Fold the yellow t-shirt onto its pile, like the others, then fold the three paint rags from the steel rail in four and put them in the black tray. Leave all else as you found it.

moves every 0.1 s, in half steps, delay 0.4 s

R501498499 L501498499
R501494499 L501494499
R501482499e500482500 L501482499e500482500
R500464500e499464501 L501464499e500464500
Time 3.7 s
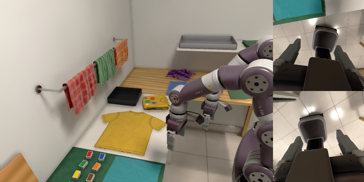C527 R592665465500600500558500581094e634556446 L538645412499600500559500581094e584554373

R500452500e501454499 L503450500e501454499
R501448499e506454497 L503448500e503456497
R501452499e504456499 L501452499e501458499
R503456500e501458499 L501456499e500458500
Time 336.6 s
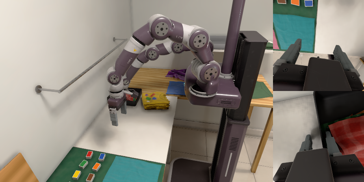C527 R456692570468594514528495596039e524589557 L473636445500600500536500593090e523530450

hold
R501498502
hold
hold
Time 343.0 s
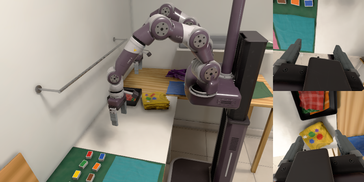C527 R501632588498600501528500596092e549527569 L474636445500600500536500593090e523530450

hold
hold
hold
hold
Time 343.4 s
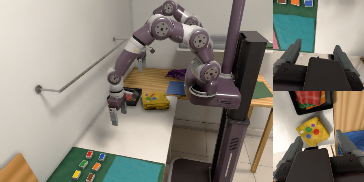C527 R505629589499600500528500596092e552524569 L474636445500600500536500593090e523530450

hold
hold
hold
hold
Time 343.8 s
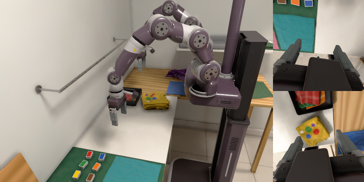C527 R505629589500600500528500596092e552524569 L474636445500600500536500593090e523530450

hold
hold
hold
hold
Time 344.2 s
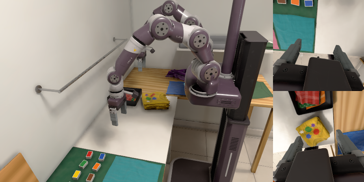C527 R505629589500600500528500596092e552524569 L474636445500600500536500593090e523530450

done
